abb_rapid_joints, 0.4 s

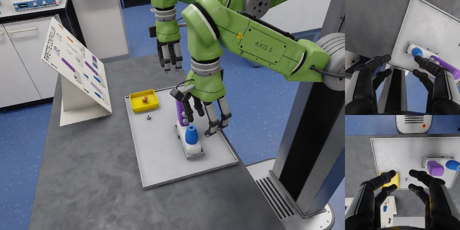R joints -7 -26 92 50 112 158 28, 464 -152 190, 0 0 -100, 0 100 0, 27, tips 18 -21 147, 18 22 147, -18 21 147, -18 -21 146. L joints -13 -23 77 64 76 -165 -162, 449 112 161, 0 -1 -100, 33 -94 1, 49, tips 18 33 147, 18 -33 147, -18 -33 147, -18 32 147. Torso joints 789. Base. Camera 622 532 570, -16 -75 -65, -96 27 -7
T_ROB_R: MoveAbsJ [-6.7,-25.6,91.7,50.4,111.6,157.6,28.4], vmax, fine, tool0;
T_ROB_R: g_MoveTo 27.3;
T_ROB_R: Set_thumb [18.4,-21.2,147.0];
T_ROB_R: Set_index [18.4,22.1,146.8];
T_ROB_R: Set_middle [-18.4,21.0,146.8];
T_ROB_R: Set_ring [-18.4,-21.2,146.4];
T_ROB_L: MoveAbsJ [-12.8,-22.8,76.7,64.3,75.6,-164.8,-162.4], vmax, fine, tool0;
T_ROB_L: g_MoveTo 49.3;
T_ROB_L: Set_thumb [18.1,32.7,146.8];
T_ROB_L: Set_index [18.4,-32.7,146.7];
T_ROB_L: Set_middle [-18.4,-32.7,146.5];
T_ROB_L: Set_ring [-18.4,32.4,146.7];
Set_torso [789.4];
Set_base [0.0,0.0,0.0];

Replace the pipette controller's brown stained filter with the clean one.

T_ROB_R: MoveAbsJ [-6.8,-25.6,91.6,50.5,111.6,157.5,28.5], vmax, fine, tool0;
T_ROB_R: Set_thumb [18.4,-21.3,147.0];
T_ROB_R: Set_index [18.4,21.9,146.8];
T_ROB_R: Set_middle [-18.4,20.5,146.1];
T_ROB_R: Set_ring [-18.4,-21.5,146.5];
T_ROB_L: MoveAbsJ [-10.8,-25.6,79.9,63.6,75.3,-165.0,-162.0], vmax, fine, tool0;
T_ROB_L: g_MoveTo 49.8;
T_ROB_L: Set_thumb [18.1,32.9,146.8];
T_ROB_L: Set_index [18.4,-33.0,146.7];
T_ROB_L: Set_middle [-18.4,-33.1,146.5];
T_ROB_L: Set_ring [-18.4,32.8,146.7];
Set_base [-0.2,0.0,0.0];
